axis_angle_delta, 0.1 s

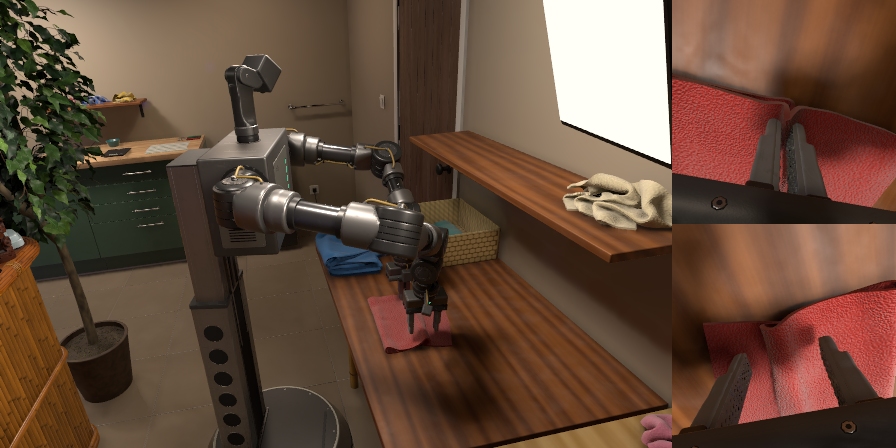R 514 -186 59, -1 11 -99, -99 -13 0, 59. L 484 38 20, -1 0 -100, 98 19 -1, 7. Base. Camera 354 -1197 822, -6 92 -40, 100 4 -6

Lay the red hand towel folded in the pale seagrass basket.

right position: -0.1 0.0 -1.3; rotation: -0.95 -0.09 -0.31 3.6; gripper: 5.8
left position: 0.0 0.0 -0.1; rotation: 0.45 -0.88 -0.14 0.1; gripper: 0.4
base: 0.0 0.0 0.0
